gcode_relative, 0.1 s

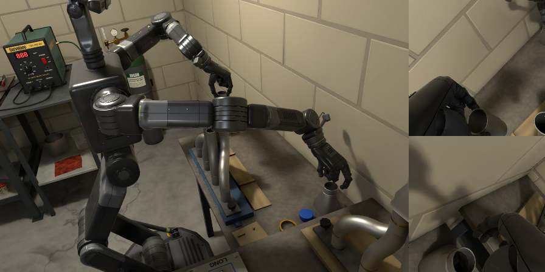R 634 -406 142, 0 0 -100, 40 -92 0, 65, tips 15 7 124, 24 87 125, 6 87 125, -10 40 66, -22 39 59. L 421 18 345, -4 -1 -100, -97 23 4, 19, tips 15 -22 124, 14 -69 125, 6 -45 63, -10 -42 56, -22 -42 51. Base. Camera 69 -1062 876, 19 82 -53, 94 -31 -13

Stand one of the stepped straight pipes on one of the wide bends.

T1 G91 G1 X0.0 Y0.0 Z0.0 A0.0 B0.0 C0.0 S65.9
T2 G91 G1 X-9.3 Y-14.4 Z2.9 A0.3 B-0.6 C-0.3 S3.9
